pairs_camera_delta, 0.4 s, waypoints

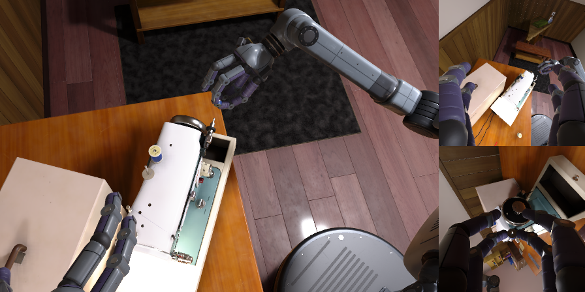R -10 -130 1108, -75 64 19, 47 31 82, 39, tips 22 -29 176, 22 29 176, -22 17 173, -22 -17 173. L -205 121 532, -23 -53 82, 93 -38 1, 151, tips 22 88 176, 22 -88 176, -22 -88 176, -22 88 176. Camera 1254, 2 -42 -91

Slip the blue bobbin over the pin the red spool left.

R: position x=-9 y=-8 z=-41 rotation rx=+11.8 ry=-11.8 rz=-5.8 grip=+1 thumb thumb_x=+0 thumb_y=+1 thumb_z=+0 index index_x=+0 index_y=+0 index_z=+0 middle middle_x=+0 middle_y=-11 middle_z=-4 ring ring_x=+0 ring_y=+11 ring_z=-4 | L: position x=+0 y=+0 z=+0
